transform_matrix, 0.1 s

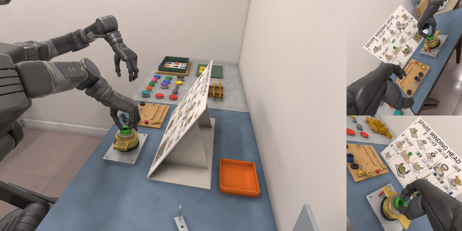R 477 -18 97, 1 0 -100, 97 25 1, 16, tips 14 31 124, 24 61 125, 6 62 125, -10 40 66, -21 39 60. L 433 274 162, 0 0 -100, -81 58 0, 61, tips 15 -9 124, 24 -85 126, 6 -85 125, -10 -40 66, -21 -40 59. Base. Camera 619 -703 533, 2 87 -50, 100 -1 3
right matrix: -0.255 0.967 0.008 0.477 0.967 0.255 0.003 -0.018 0.000 0.008 -1.000 0.097; gripper: 0.016; thumb: 0.014 0.031 0.124; index: 0.024 0.061 0.125; middle: 0.006 0.062 0.125; ring: -0.010 0.040 0.066; little: -0.021 0.039 0.060
left matrix: -0.581 -0.814 0.003 0.433 -0.814 0.581 0.002 0.274 -0.003 -0.001 -1.000 0.162; gripper: 0.061; thumb: 0.015 -0.009 0.124; index: 0.024 -0.085 0.126; middle: 0.006 -0.085 0.125; ring: -0.010 -0.040 0.066; little: -0.021 -0.040 0.059
base: 0.000 0.000 0.000

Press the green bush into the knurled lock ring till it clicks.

right matrix: -0.255 0.967 -0.002 0.475 0.967 0.255 -0.003 -0.019 -0.002 -0.003 -1.000 0.082; gripper: 0.015; thumb: 0.015 0.032 0.124; index: 0.024 0.062 0.125; middle: 0.006 0.061 0.125; ring: -0.010 0.040 0.067
left matrix: -0.581 -0.814 0.002 0.433 -0.814 0.581 0.002 0.274 -0.003 0.000 -1.000 0.162; little: -0.022 -0.040 0.059
